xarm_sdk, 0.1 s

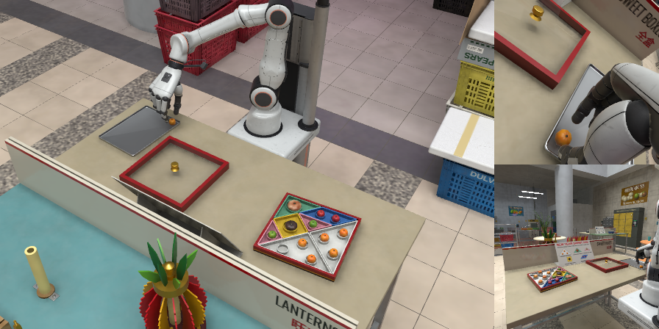R 338 -276 55, -1 0 -100, 100 4 -1, 23, tips 21 35 177, 21 97 179, 9 62 105, -14 57 94, -31 56 84. Base. Camera 1650 963 1348, -63 -41 -66, -56 83 2
arm.set_servo_cartesian([338.3, -275.9, 55.3, -179.6, -0.2, 92.4])
arm.set_gripper_position(143)
arm.move_thumb(21.1, 35.1, 176.6)
arm.move_index(21.3, 96.8, 178.7)
arm.move_middle(9.0, 61.7, 104.9)
arm.move_ring(-13.9, 56.9, 93.9)
arm.move_little(-30.6, 55.9, 84.2)
base.move(0.0, 0.0, 0.0)

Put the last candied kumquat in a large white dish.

arm.set_servo_cartesian([337.3, -271.6, 40.6, -179.7, -0.1, 92.4])
arm.set_gripper_position(102)
arm.move_thumb(21.1, 39.4, 176.6)
arm.move_index(21.3, 90.1, 177.6)
arm.move_middle(8.6, 62.1, 104.4)
arm.move_ring(-14.0, 57.7, 93.2)
arm.move_little(-30.4, 55.9, 84.3)
base.move(0.1, 0.0, 0.0)
